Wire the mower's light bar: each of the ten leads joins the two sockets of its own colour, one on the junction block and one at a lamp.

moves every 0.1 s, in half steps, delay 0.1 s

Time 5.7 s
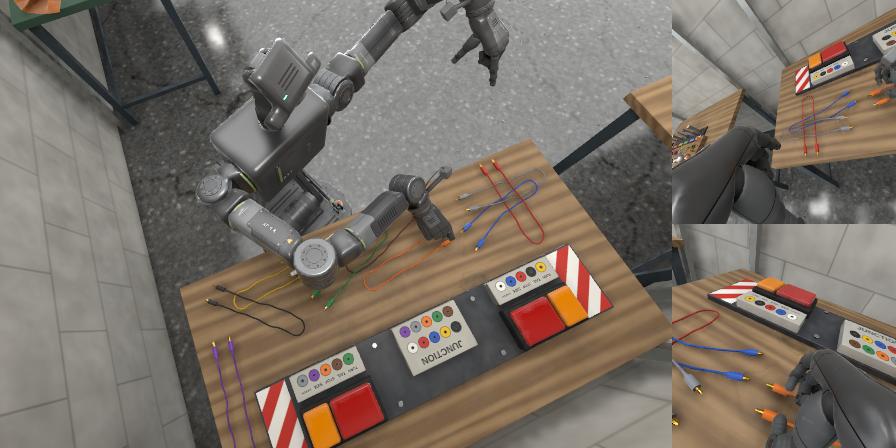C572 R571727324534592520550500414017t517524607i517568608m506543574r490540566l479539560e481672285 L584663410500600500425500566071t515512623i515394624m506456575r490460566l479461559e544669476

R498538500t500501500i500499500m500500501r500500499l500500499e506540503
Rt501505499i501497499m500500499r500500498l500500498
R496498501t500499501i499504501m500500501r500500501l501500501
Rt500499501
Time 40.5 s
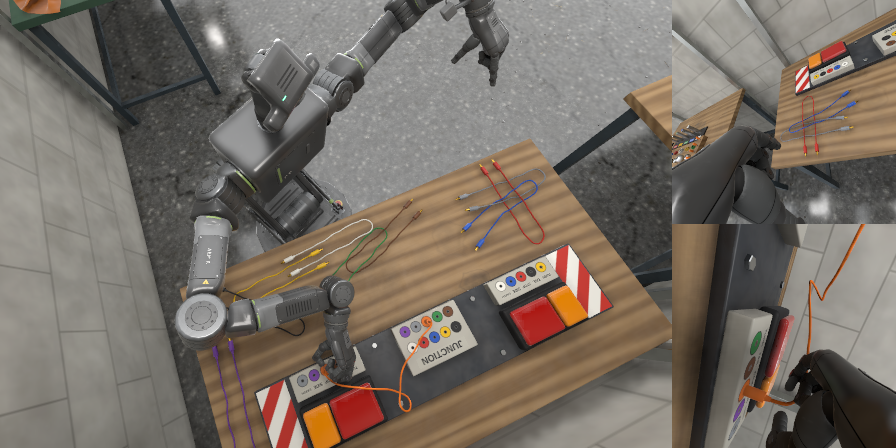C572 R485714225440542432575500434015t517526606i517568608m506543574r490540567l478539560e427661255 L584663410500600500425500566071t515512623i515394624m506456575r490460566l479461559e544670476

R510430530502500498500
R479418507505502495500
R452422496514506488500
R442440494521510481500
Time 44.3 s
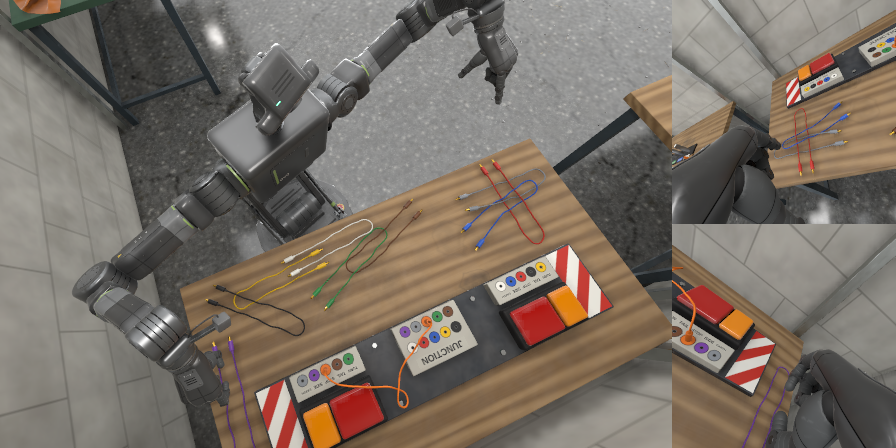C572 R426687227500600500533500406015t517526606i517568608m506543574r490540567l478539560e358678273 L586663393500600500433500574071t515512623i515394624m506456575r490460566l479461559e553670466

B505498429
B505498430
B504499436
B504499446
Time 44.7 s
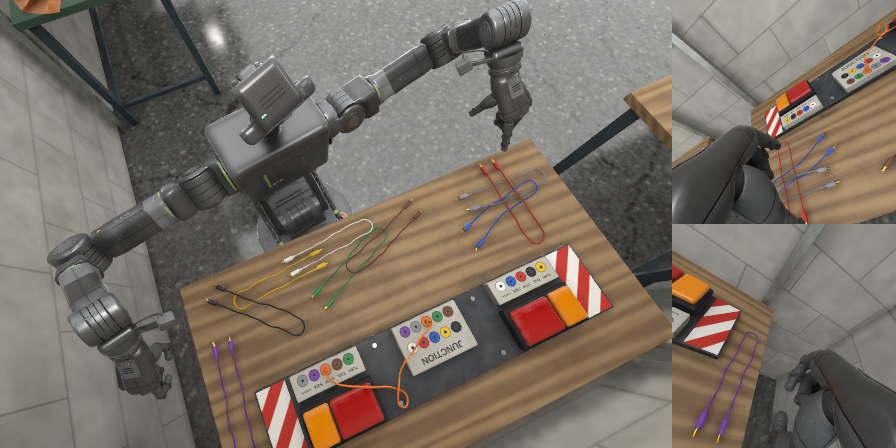C572 R395687231500600500513500401015t517526606i517568608m506543574r490540567l478539560e338678291 L586663361500600500450500587071t515512623i515394624m506456575r490460566l479461559e568670440

B503499459
B502500475
hold
hold
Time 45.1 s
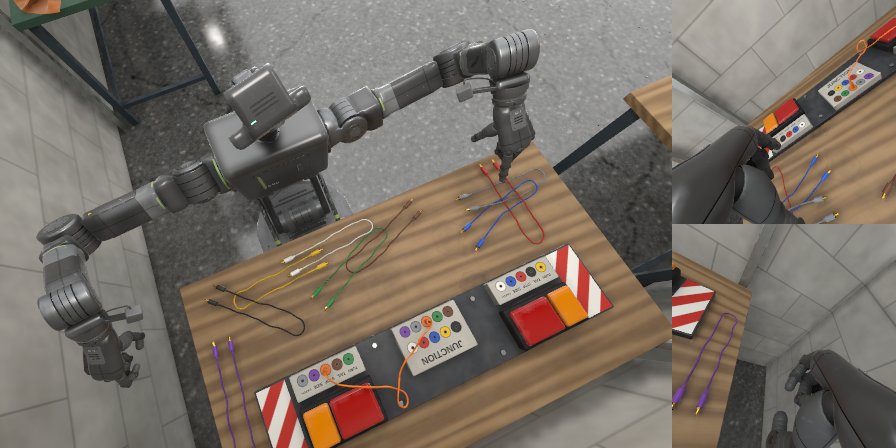C572 R380687236501600500502500400015t517526606i517568608m506543574r490540567l478539560e328678305 L583663345500600500459500591071t515512623i515394624m506456575r490460566l479461559e575670422

hold
hold
hold
L512492487495492509500t500499500i500501500
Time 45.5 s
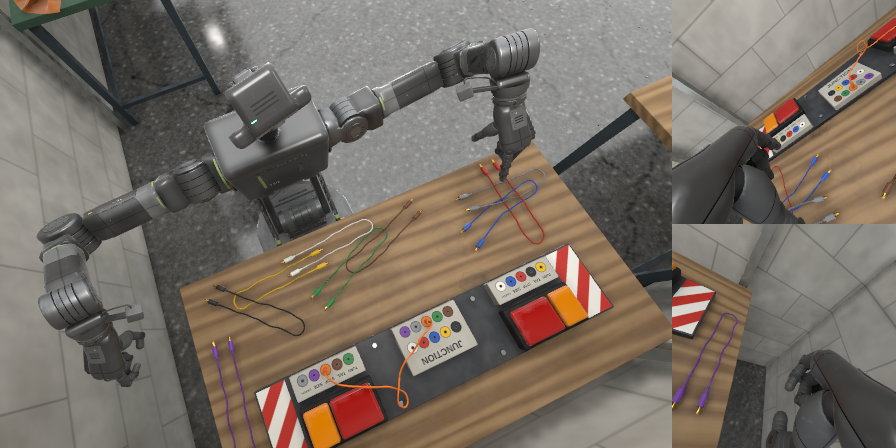C572 R380687236500600500502500400015t517526606i517568608m506543574r490540567l478539560e328678304 L583663346500600500459500591071t515512623i515394624m506456575r490460566l479461559e575670422

L524490475489484519500t500494502i500506502
L531508464487480524500t500488501i500511501
L534536458486480526500t500486500i500515498
L536566458485482524500t500489498i500512496
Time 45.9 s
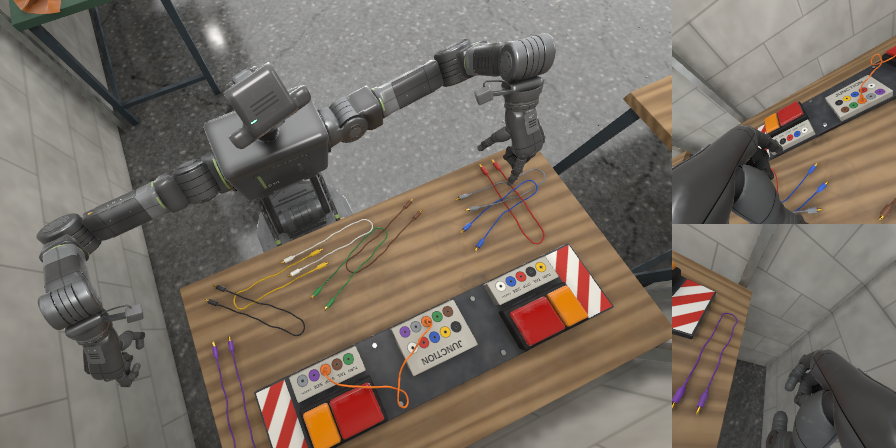C572 R380687236500600500502500400015t517526606i517568608m506543574r490540567l478539560e328678304 L588664340487599492449500586058t515503625i515404626m506456575r490460566l479461559e575668422

L533584462485484520500t500491493i500510489
L526596469488486517500t500489486i500511484
L520600474490488513500t501490485i501511487
L515600480493492509500t501490489i501510494
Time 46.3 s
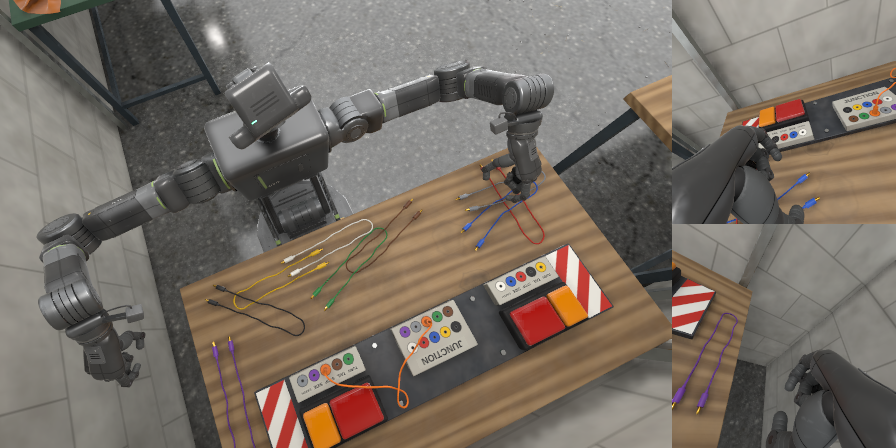C572 R381687236500600500502500400015t517526606i517568608m506543574r490540567l478539560e328678304 L594681332474595481440500580034t516488614i516421611m506456575r490460566l479461559e577683420

L512604483493492507500t501488495i501509499e489598492
L510606487495494505500i501505500
L507604491497496504500t500497499i500503500
L505604493498498502500
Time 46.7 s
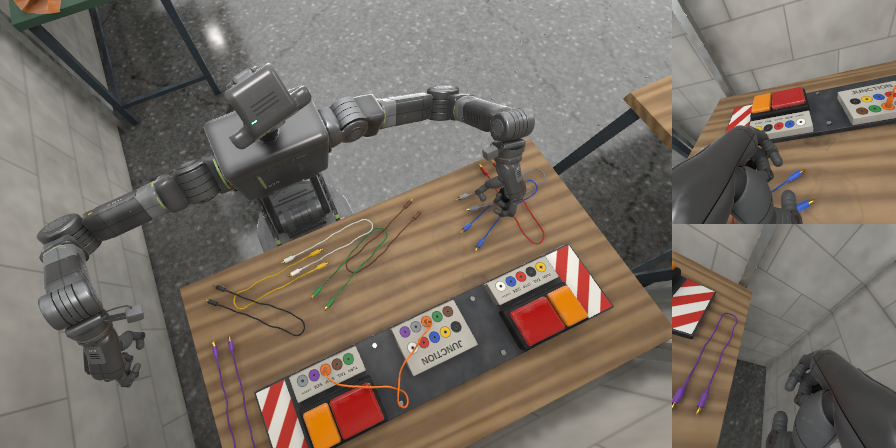C572 R381687236500600500502500400015t517526606i517568608m506543574r490540567l478539560e328678304 L596703329471592476436500577017t517476607i517430608m506456575r490460566l479461559e575704418

L505602495t500501500
L504598497500500500500t500498500
L503594496t500497499i501505498m500500499r500500499
L500584498t500499500i500501500m500500499r499500500
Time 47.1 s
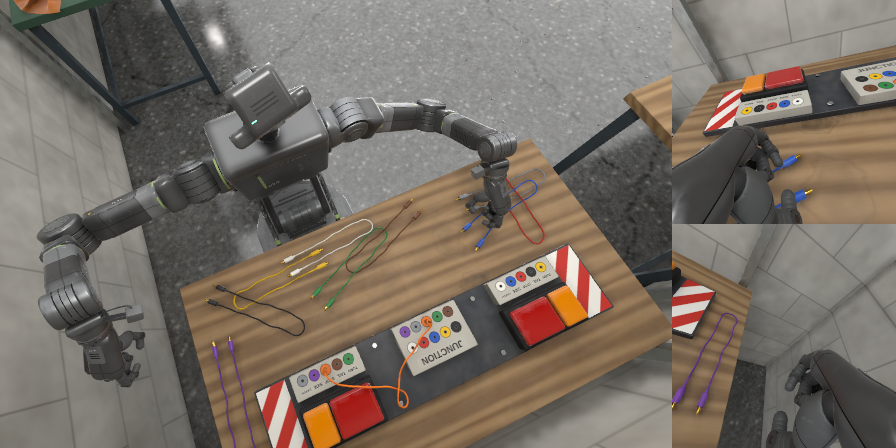C572 R380687236500600500502500400015t517526606i517568608m506543574r490540567l478539560e328678304 L597724327470592475436500577016t517476607i517431608m506457574r490460566l479461559e569719419

L500568500t500497499i500503499
L500538500t501500500i500498500m500500501r500500501
hold
L500498500t500501501
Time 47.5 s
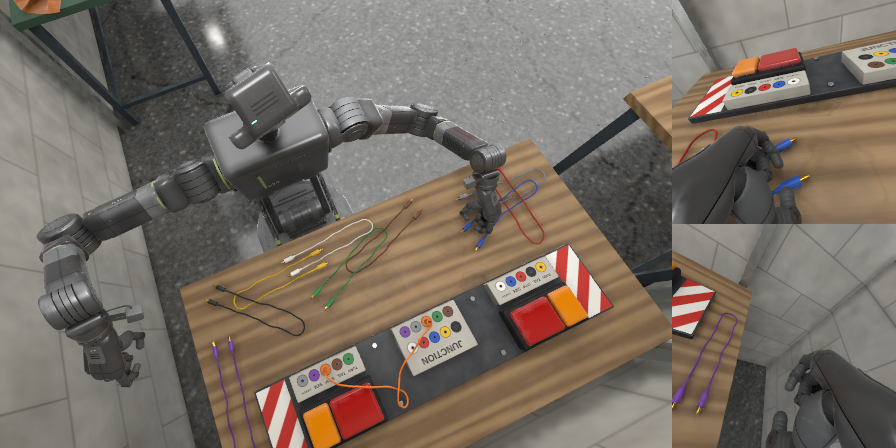C572 R381687236500600500502500400015t517526606i517568608m506543574r490540567l478539560e328678304 L597736327470592475436500577014t517474606i517433607m506457574r490460566l479461559e564727420

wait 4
L500496500
hold
hold
hold
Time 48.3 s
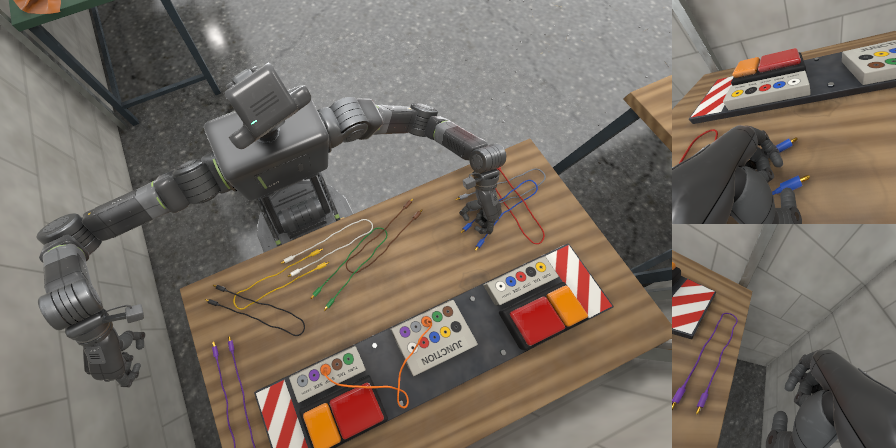C572 R380687236500600500502500400015t517526606i517568608m506543574r490540567l478539560e328678304 L597736327470592475436500577015t517474607i517432607m506457575r490460567l479461559e564727420

L500514502500496500500
L500528502500494500500
L500532502
L500526500
L500520500r500500499
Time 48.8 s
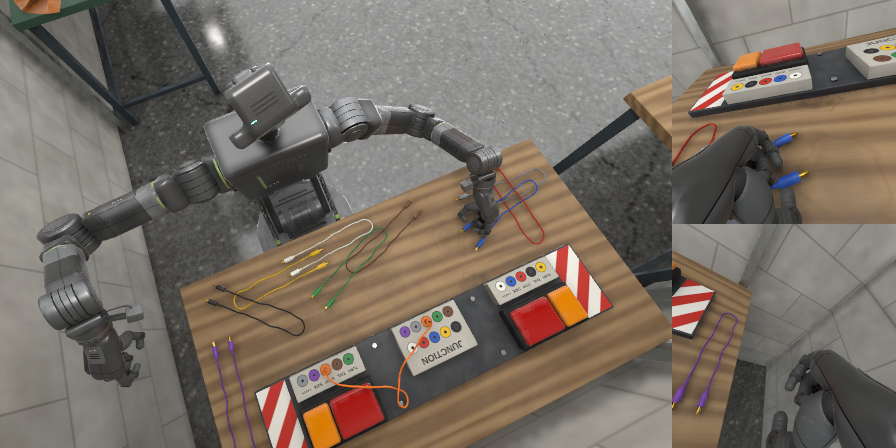C572 R380687236500600500502500400015t517526606i517568608m506543574r490540567l478539560e328678304 L597741328471592474434500575015t517474607i517432607m506457575r490460567l479461559e562730421

L500514500
hold
L500502500
hold
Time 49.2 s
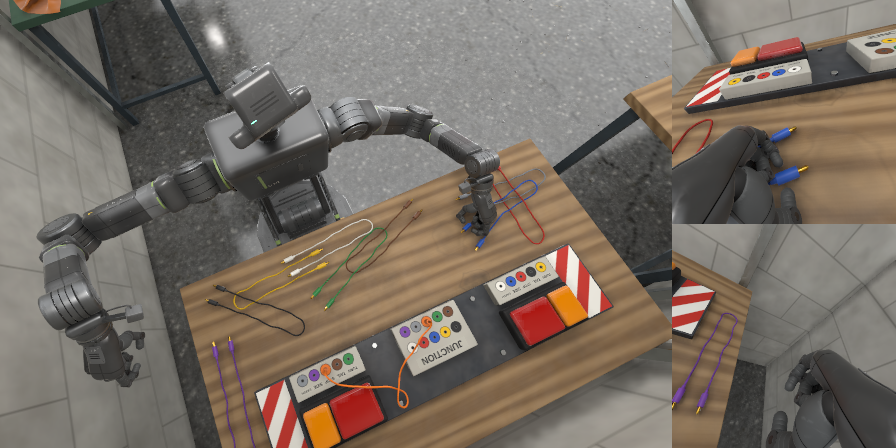C572 R380687236500600500502500400015t517526606i517568608m506543574r490540567l478539560e328678304 L597743328471592474434500575015t517474606i517432607m506457575r490460566l479461559e561730421

hold
Lt500495500i500504501
hold
Li500505500
Li501505500
Li501505500
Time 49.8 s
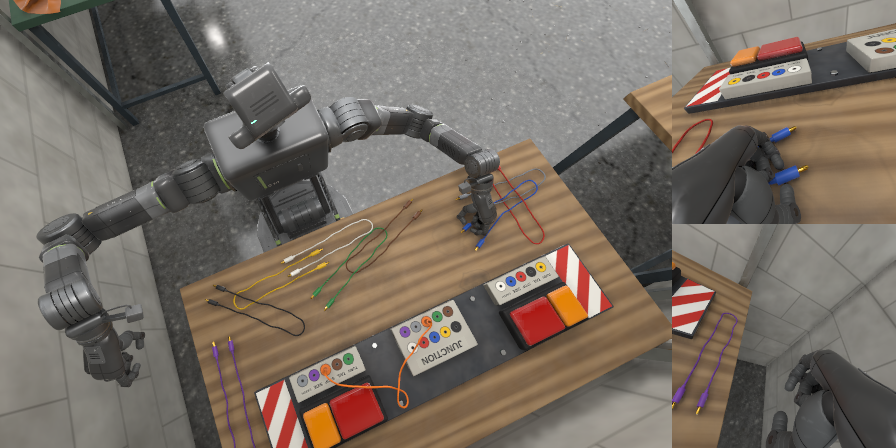C572 R380687236500600500502500400015t517526606i517568608m506543574r490540567l478539560e328678304 L597743327471592474434500575009t517470606i518436608m506457575r490460566l479461559e561730421

Lt500498500i501505500
Lt500497500i500505500
Lt500496500i500505500
Lt500499500i500501500
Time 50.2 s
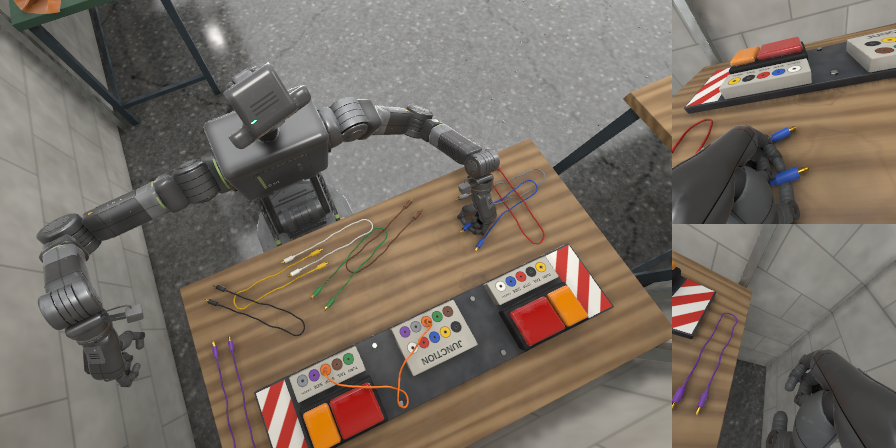C572 R380687236500600500502500400015t517526606i517568608m506543574r490540567l478539560e328678304 L597743327471592474434500575004t518468606i519441608m506457575r490460566l479461559e561730421

Lt501490495i502510494m500500498r500500499l500499499
Lt502480488i504519486m500500497r500500497l500500498
Lt503477485i505522483m500500497l501500497
Lt502482489i504518488m500500497r500500497l501499497
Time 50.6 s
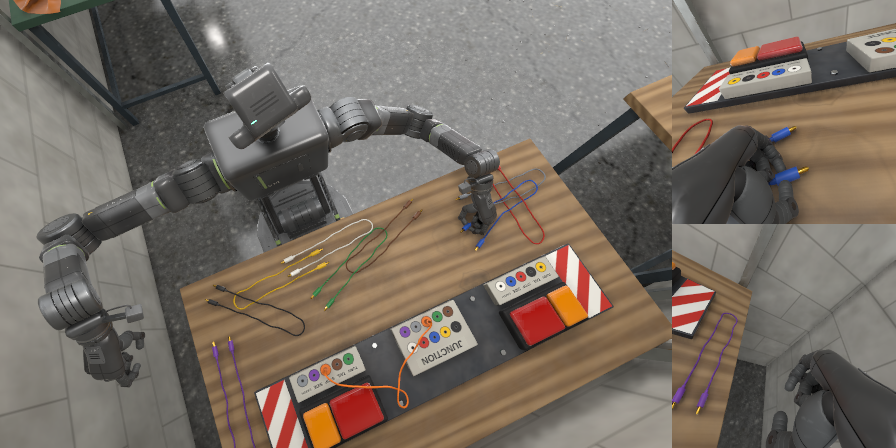C572 R380687236500600500502500400015t517526606i517568608m506543574r490540567l478539560e328678304 L597743327471592474434500575001t518466605i519443607m506457572r490460564l479461558e561730421

Lt502484492i503516491m500500497r500500497
Lt501488494i502513493m500500497r500500497l500500498
Lm500500497r500500497l500500498
Lm500500497r500500497l500500498
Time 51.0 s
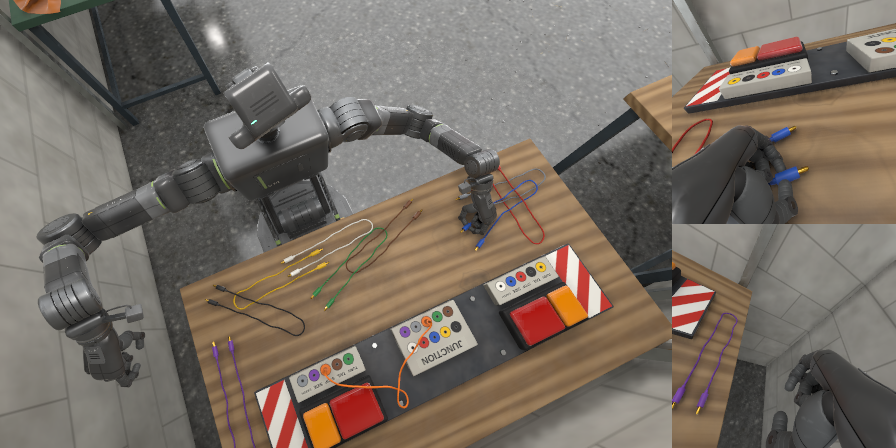C572 R380687236500600500502500400015t517526606i517568608m506543574r490540567l478539560e328678304 L597743327471592474434500575001t518466606i519443608m506457569r490460561l479460555e561730421

L500500500m500500497l500499498
Lt502484491i500516490m500500497r500499498l500499498
Lt502485492i500515491m500500497r500499498l500499498
L500494500t502487493i500513492m500499498
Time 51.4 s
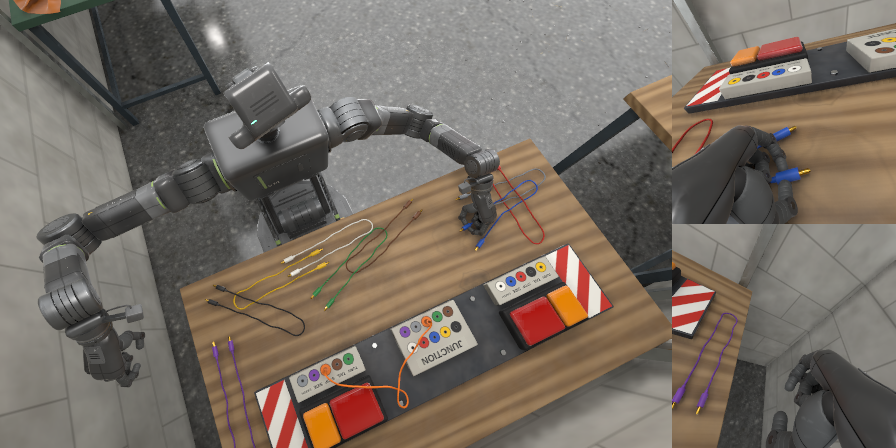C572 R380687236500600500502500400015t517526606i517568608m506543574r490540567l478539560e328678304 L597743328471592474434500575001t517465606i521443608m506456565r490460558l478459552e561730421

L500486500t503486492i502514491r499499499l500499499
L500470500m500499499
L500456500t502487493i502513493r500498499
L500440500
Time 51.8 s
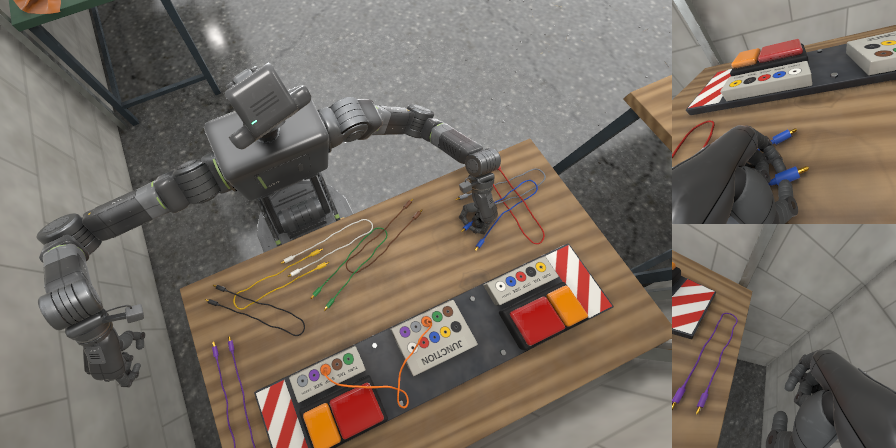C572 R381687236500600500502500400015t517526606i517568608m506543574r490540567l478539560e328678304 L597740328471592474434500575001t518466606i519443607m506455563r490459556l478458551e563728421

L500428500500500498500r500498499
L498412498503508490500
L496400497506516483500
L496390497509520477500
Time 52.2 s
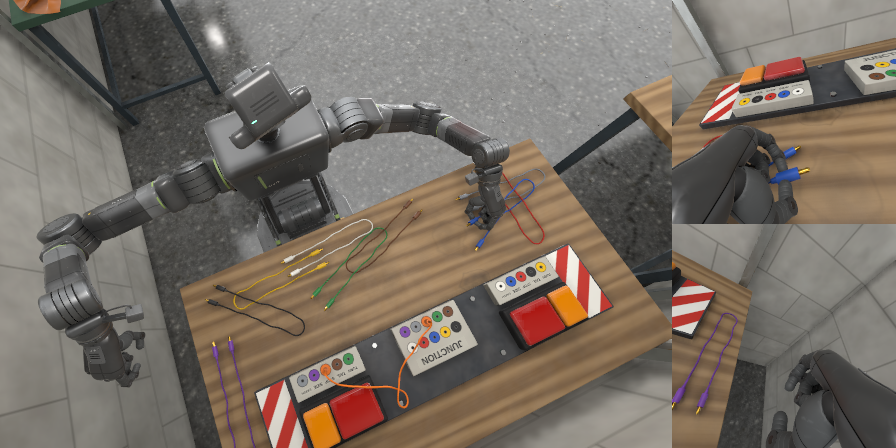C572 R381687236500600500502500400015t517526606i517568608m506543574r490540567l478539560e328678304 L597724327474594477437502577001t518466606i521443608m506455563r490457555l478458551e570718419

L496386499507520475500
L496382499505520474500
L494382499505520474500
L494384497505518474500
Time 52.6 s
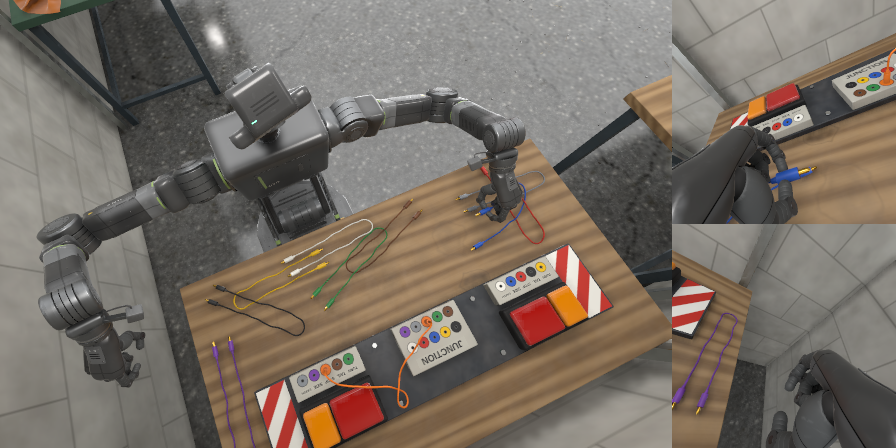C572 R381687236500600500502500400015t517526606i517568608m506543574r490540567l478539560e328678304 L597704327487598484447507585001t517466606i521443608m506455563r490457555l478458551e576703418

L494384499503518474500t503484491i501516490
L494386499501518476500t504481489i502518488
L494386499499518476500t503485492i501515491
L494386499499516476500t503486492i503514491e484402500
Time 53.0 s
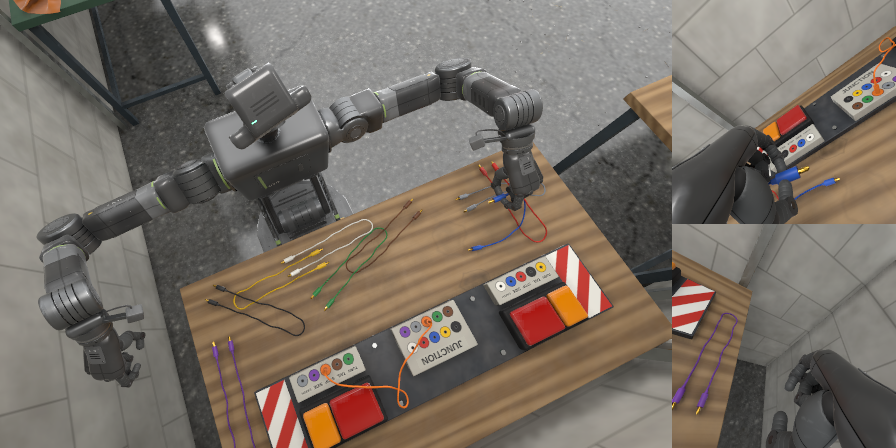C572 R381687236500600500502500400015t517526606i517568608m506543574r490540567l478539560e328678304 L596680327503599488461512591001t518465606i519444608m506455563r490457555l478458551e577678420

L494386499499516476500t502483490i503516489
L494386499499516474500t502480488i504519487
L494384501497516473500t503478486i505521485
L494384501495516473500t503475483i505523482
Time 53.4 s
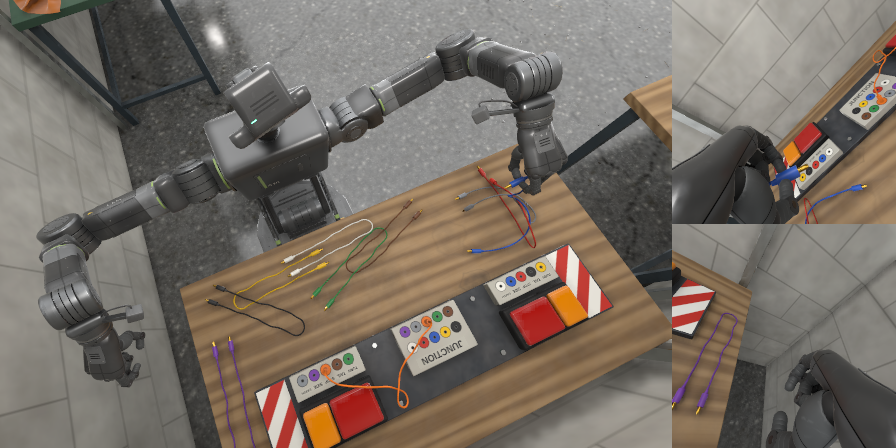C572 R381687236500600500502500400015t517526606i517568608m506543574r490540567l478539560e328678304 L596657327519597486475518595001t519465606i519444608m506455563r490457555l478458551e573658420

L494388501495516475500t504473481i506525480
L494388503493516475500
L494388503492516473500
L494386503492516473500t503474481
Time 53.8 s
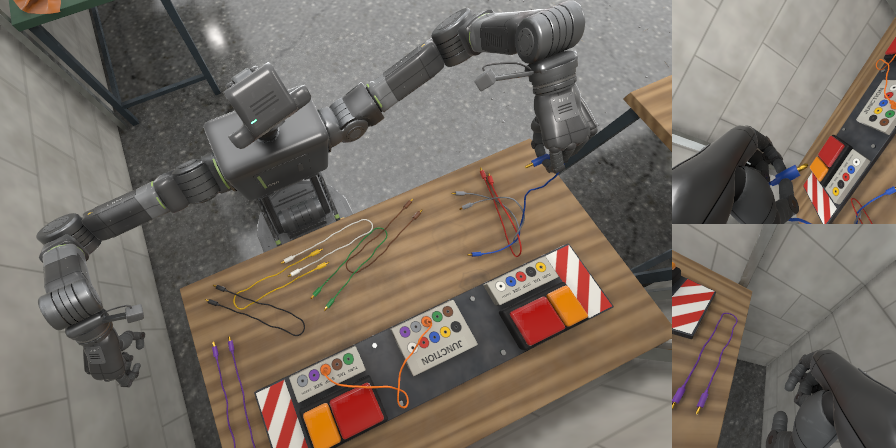C572 R380687236500600500502500400015t517526606i517568608m506543574r490540567l478539560e328678304 L595633327534592480490524596000t519465606i519444608m506455563r490457555l478458551e567644417

L494388503492516473500
L492388503488516472500
L491390505486516472500
L491392507484516470500
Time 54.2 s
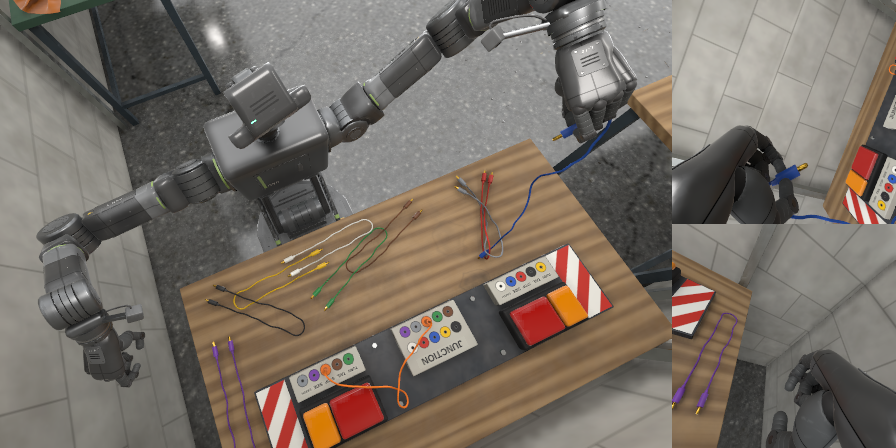C572 R380687236500600500502500400015t517526606i517568608m506543574r490540567l478539560e328678304 L594609327549582470507531595000t519465605i519443608m506455563r490457555l478458551e561634414

L489394507482516469500
L487398508480516471500
L487404508477516473500
L485414508475516473500
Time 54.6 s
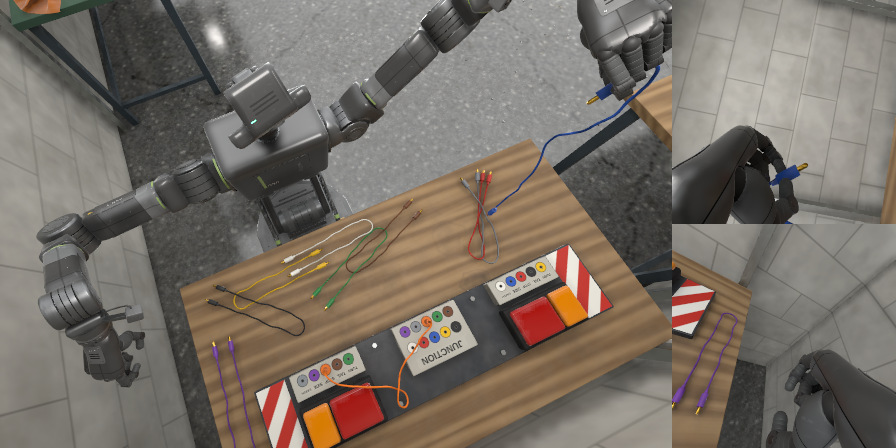C572 R380687236500600500502500400015t517526606i517568608m506543574r490540567l478539560e328678304 L592587328560566454525539589000t519465606i519443608m506455563r490457555l478458551e557627410

L485426510475514473500
L480436512473514474500
L478446511471514478500
L476458513468514480500
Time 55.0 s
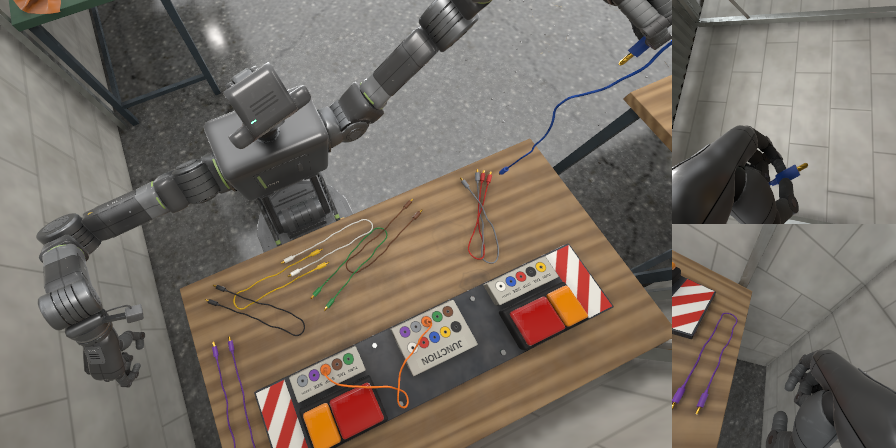C572 R380687236500600500502500400015t517526606i517568608m506543574r490540567l478539560e328678304 L588570329565544438542547578000t519465606i519443608m506455563r490457555l478458551e556626409

L472470514470512482500
L466482516472512484500
L459488517475510489500t502478485i506523482
L472496510487506494500t501481489i504520486m500499498r500499499l500499499
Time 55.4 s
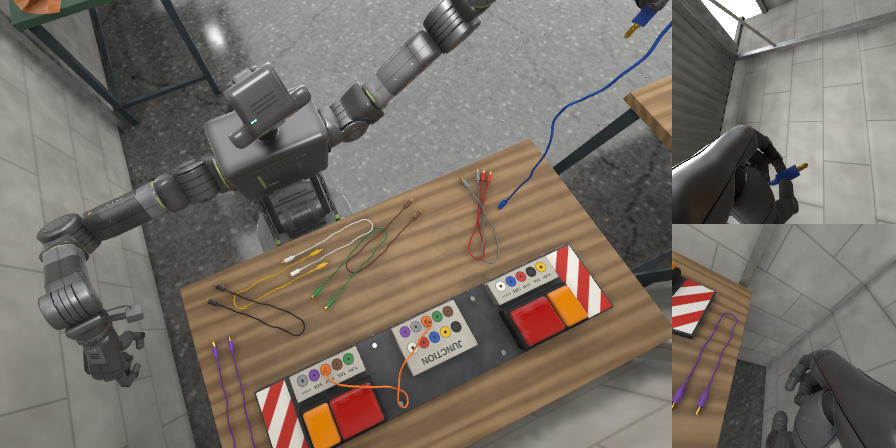C572 R380687236500600500502500400015t517526606i517568608m506543574r490540567l478539560e328678304 L582562331563521425556555562000t519465606i519443608m506455563r490457555l478458551e560633414

Lt501485492i504516490r500499498
Lt500489494i503513492r500499499
Lm500500501
Lt500488493r499500501l500501501
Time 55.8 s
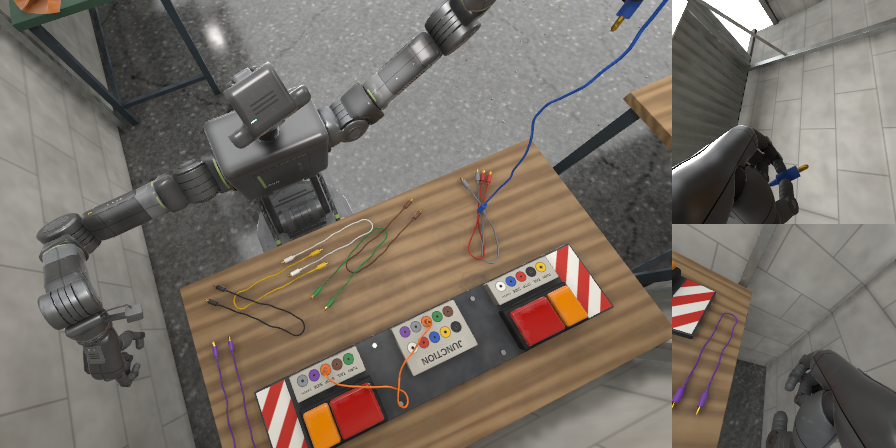C572 R380687236500600500502500400015t517526606i517568608m506543574r490540567l478539560e328678304 L578562333562514423559557557001t519465606i518444608m506454561r490456554l478457550e562636417

hold
hold
L500500500
hold
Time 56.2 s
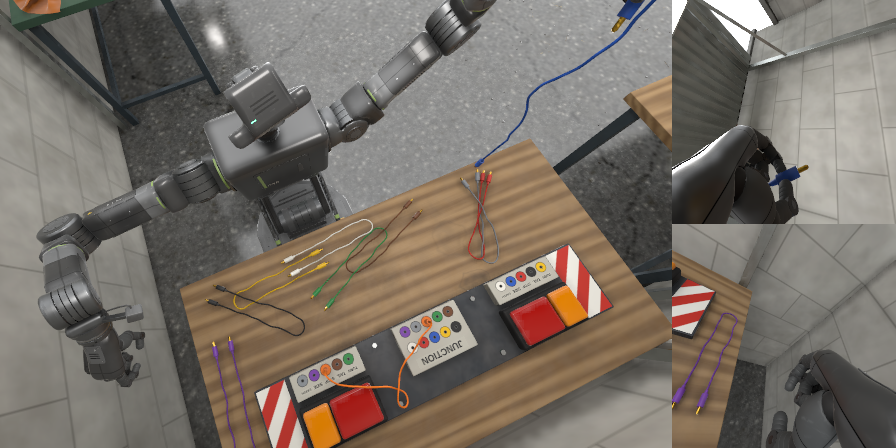C572 R380687236500600500502500400015t517526606i517568608m506543574r490540567l478539560e328678304 L578562332562514422559557557001t518466606i518444608m506454562r489456555l477458551e562636416

L502500500
L502500500
hold
hold
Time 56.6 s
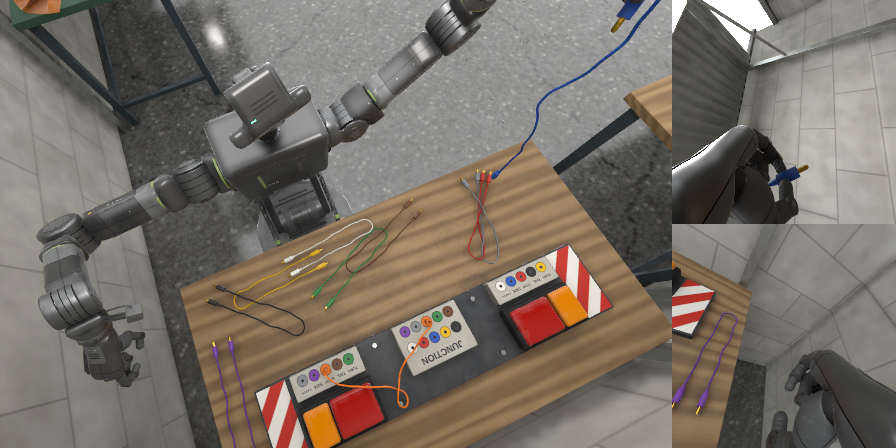C572 R380687236500600500502500400015t517526606i517568608m506543574r490540567l478539560e328678304 L578562332562515423559557557001t518466606i518444608m506454562r489456555l477458551e562636417

hold
hold
hold
hold
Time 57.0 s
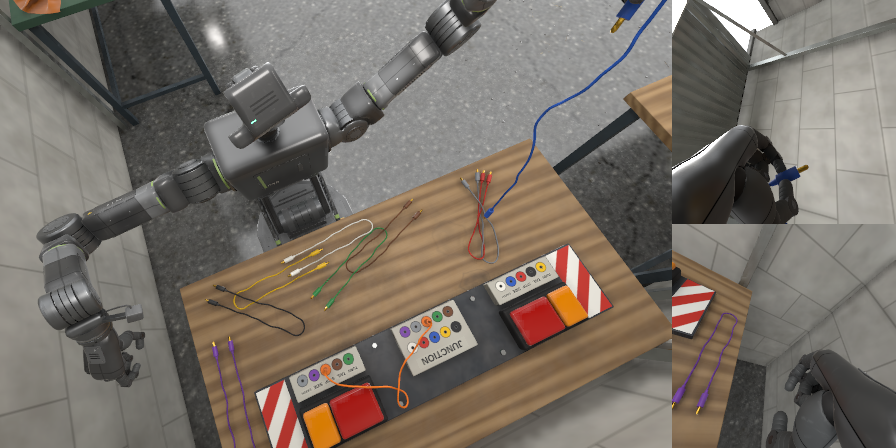C572 R380687236500600500502500400015t517526606i517568608m506543574r490540567l478539560e328678304 L578562332562515423559557557001t518466606i518444608m506454562r489456555l477458551e562636417

hold
hold
hold
hold
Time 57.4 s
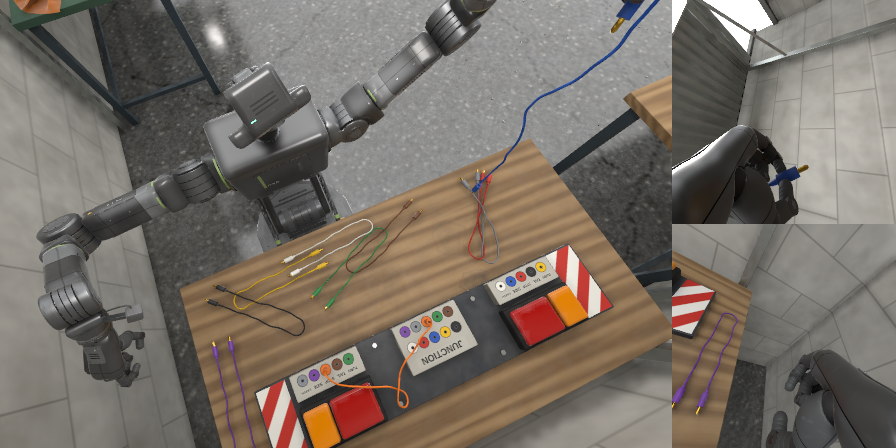C572 R380687236500600500502500400015t517526606i517568608m506543574r490540567l478539560e328678304 L578562333562514423559557557001t518466606i518444608m506454562r489456555l477458551e562636417

hold
hold
hold
hold
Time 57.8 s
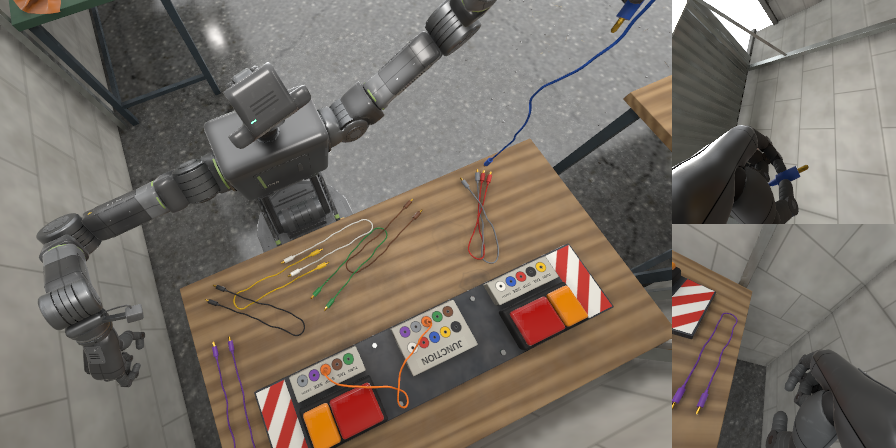C572 R380687236500600500502500400015t517526606i517568608m506543574r490540567l478539560e328678304 L578562333562514423559557557001t518466606i518444608m506454562r489456555l477458551e562636417

hold
hold
hold
hold
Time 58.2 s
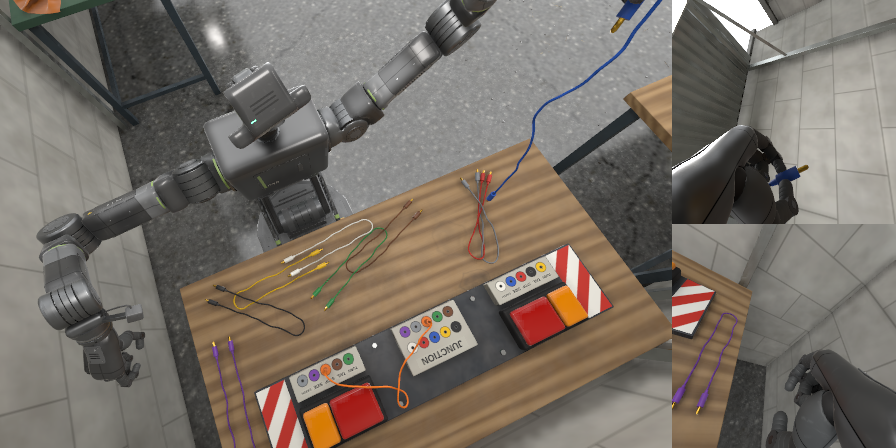C572 R380687236500600500502500400015t517526606i517568608m506543574r490540567l478539560e328678304 L578562332562515423559557557001t518466606i518444608m506454562r489456555l477458551e562636417

hold
hold
hold
hold
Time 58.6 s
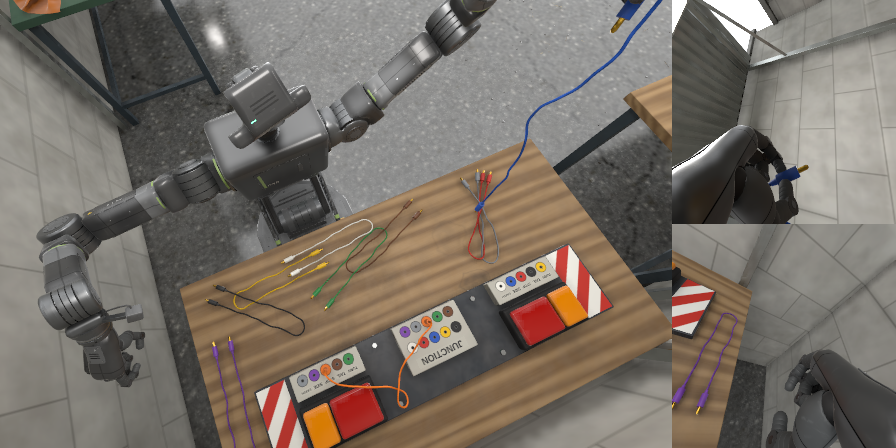C572 R380687236500600500502500400015t517526606i517568608m506543574r490540567l478539560e328678304 L578562332562515423559557557001t518466606i518444608m506454562r489456555l477458551e562636417

hold
hold
hold
hold
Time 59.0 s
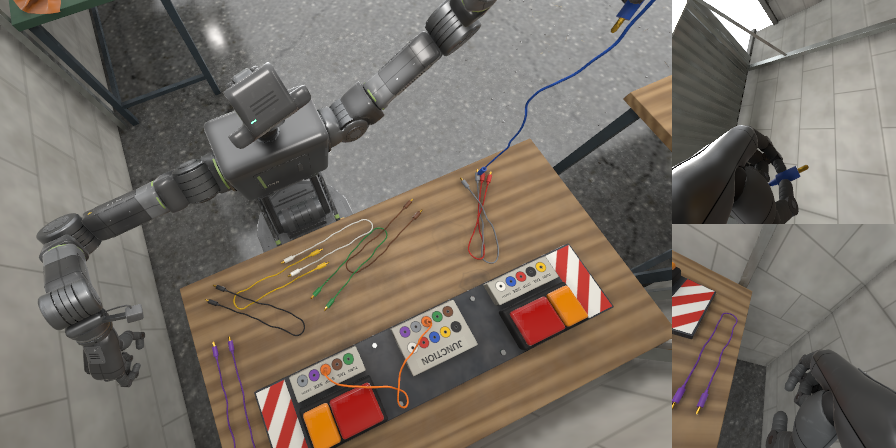C572 R380687236500600500502500400015t517526606i517568608m506543574r490540567l478539560e328678304 L578562332562515423559557557001t518466606i518443608m506454562r489456555l477458551e562636417

hold
hold
hold
hold
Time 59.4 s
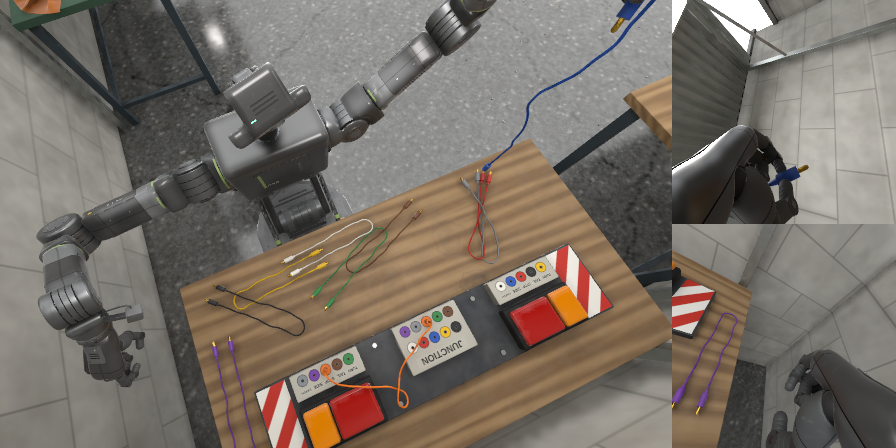C572 R380687236500600500502500400015t517526606i517568608m506543574r490540567l478539560e328678304 L578562332562514423559557557001t518466606i518443608m506454562r489456555l477458551e562636417

hold
Lt500488494i503514491r500501500l501500500
hold
hold
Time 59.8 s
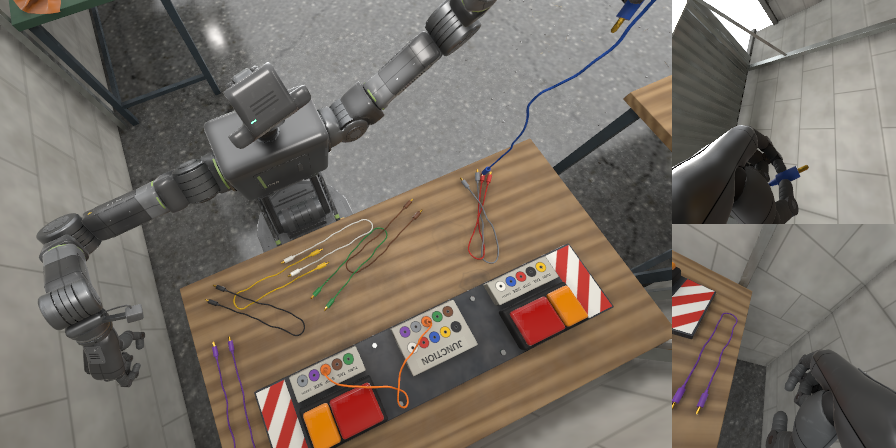C572 R380687236500600500502500400015t517526606i517568608m506543574r490540567l478539560e328678304 L578562332562514423559557557001t518466606i519444608m506454562r489457556l478458551e562636417

hold
hold
hold
hold
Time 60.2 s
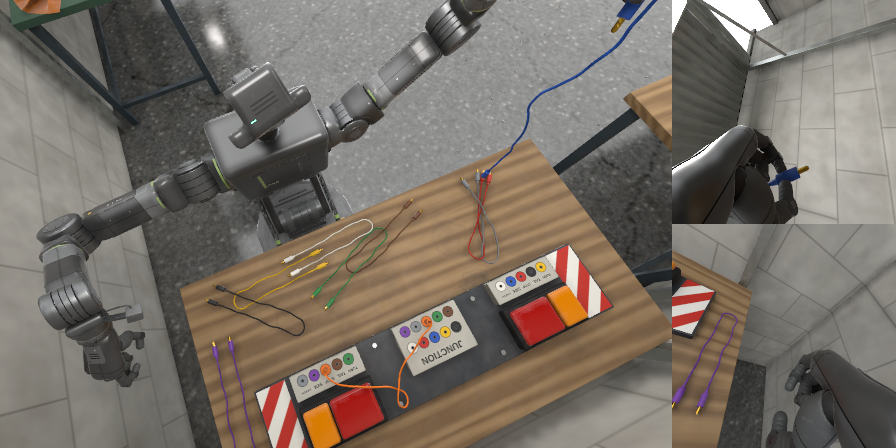C572 R380687236500600500502500400015t517526606i517568608m506543574r490540567l478539560e328678304 L578562332562515423559557557001t518466606i519444608m506454562r489457556l478458551e562636417

hold
hold
hold
hold
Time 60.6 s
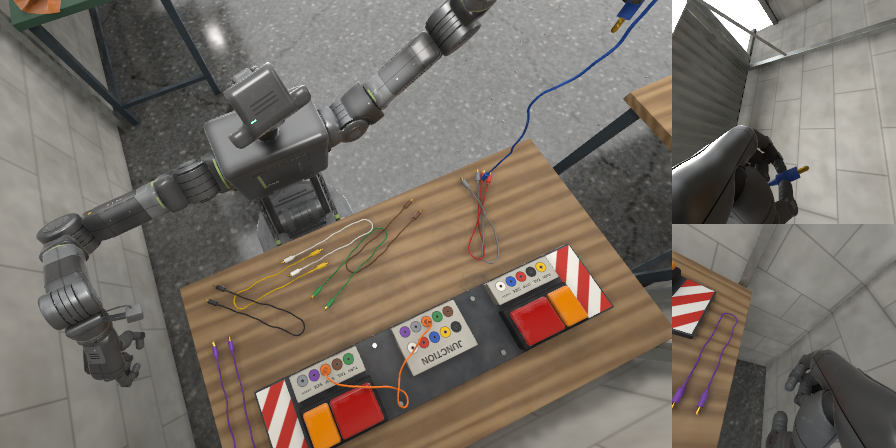C572 R380687236500600500502500400015t517526606i517568608m506543574r490540567l478539560e328678304 L578562332562515423559557557001t518466606i519444608m506454562r489457556l478458551e562636417

hold
hold
hold
hold
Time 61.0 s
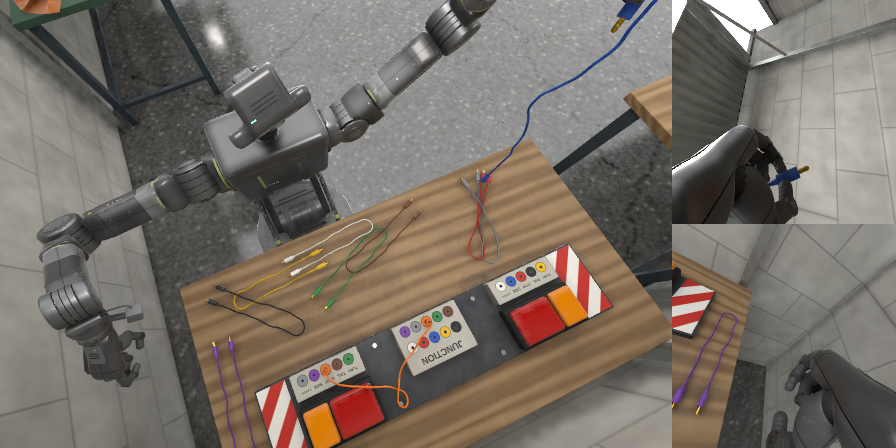C572 R380687236500600500502500400015t517526606i517568608m506543574r490540567l478539560e328678304 L578562332562515423559557557001t518466606i519444608m506454562r489457556l478458551e562636417

hold
hold
hold
hold
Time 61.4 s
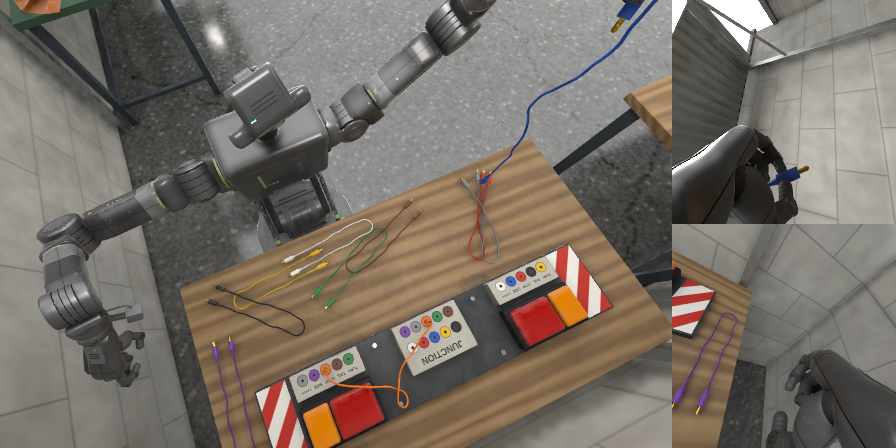C572 R380687236500600500502500400015t517526606i517568608m506543574r490540567l478539560e328678304 L578562332562515423559557557001t518466606i519444608m506454562r489457556l478458551e562636417

hold
hold
hold
hold
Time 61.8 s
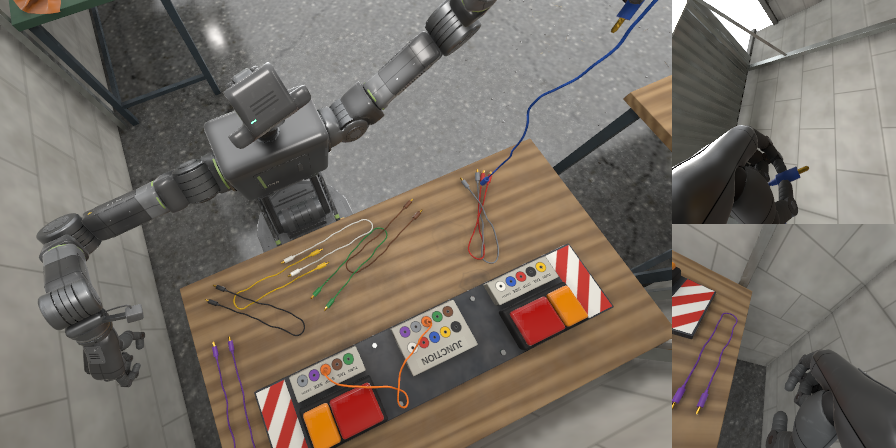C572 R380687236500600500502500400015t517526606i517568608m506543574r490540567l478539560e328678304 L578562332562515423559557557001t518466606i519444608m506454562r489457556l478458551e562636417

hold
hold
hold
hold
